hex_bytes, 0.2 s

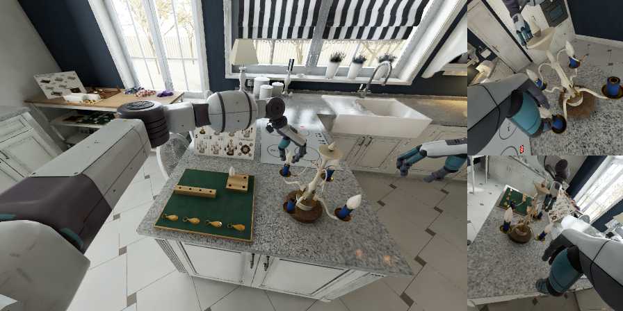R 678 419 399, 0 100 0, -82 1 57, 46, tips 21 25 153, 30 91 154, 6 92 154. L 257 468 548, 0 100 0, -98 0 18, 22, tips 22 -36 152, 31 -78 154, 6 -81 154. Base. Head 13 40. Camera 697, 0 64 77, 100 0 0

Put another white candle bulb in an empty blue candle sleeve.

8008008008008008009C68008008008008008008008008007F98108027FF7F6C0EEF5800800800800800800800800800800800800800800
